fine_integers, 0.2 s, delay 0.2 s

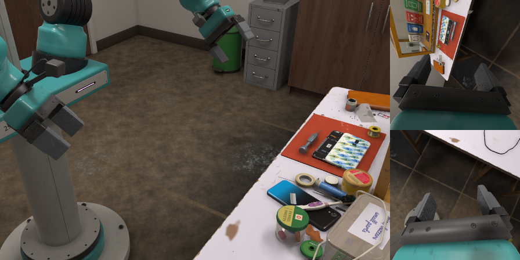R 549 -276 955, 64 29 -71, 55 -83 15, 87. L 622 254 974, 74 -9 -66, -67 -6 -74, 94. Camera 1073 -654 1355, -45 71 -54, 84 54 0
54934,-27561,95524,-26877,-8957,-11502,8701,62221,25378,97382,-17763,17352,-8875,9356

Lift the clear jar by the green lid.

61153,-27796,92087,-21045,-8394,-13154,8300,66744,18783,96411,-10307,22179,-7896,8856
